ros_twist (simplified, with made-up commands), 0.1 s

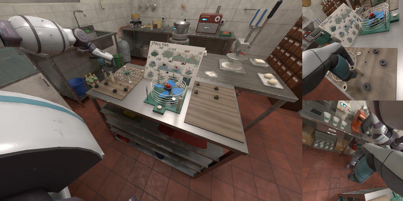R 620 -439 284, 0 0 -100, -100 9 0, 36, tips 21 30 153, 30 86 155, 6 86 155. L 493 774 114, 0 0 -100, -90 43 0, 11, tips 22 -36 153, 23 -81 154, 8 -54 92. Base. Head 45 45. Camera 215 58 496, 50 50 -70, 71 -71 0

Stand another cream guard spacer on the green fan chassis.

right_twist: {linear: {x: 0.000, y: 0.000, z: 0.000}, angular: {x: 0.00, y: 0.00, z: 0.00}}
right_gripper: {position: 0.036}
right_thumb: {thumb_x: 0.000, thumb_y: 0.000, thumb_z: 0.000}
right_index: {index_x: 0.000, index_y: 0.000, index_z: 0.000}
right_middle: {middle_x: 0.000, middle_y: 0.000, middle_z: 0.000}
left_twist: {linear: {x: 0.000, y: 0.000, z: 0.000}, angular: {x: 0.00, y: 0.00, z: 0.00}}
left_gripper: {position: 0.006}
left_thumb: {thumb_x: 0.001, thumb_y: -0.020, thumb_z: 0.000}
left_index: {index_x: 0.011, index_y: 0.011, index_z: 0.001}
left_middle: {middle_x: 0.000, middle_y: 0.000, middle_z: 0.000}
cmd_vel: {linear: {x: 0.000, y: 0.000}, angular: {z: 0.00}}
head: {pan: 0.00, tilt: 0.00}
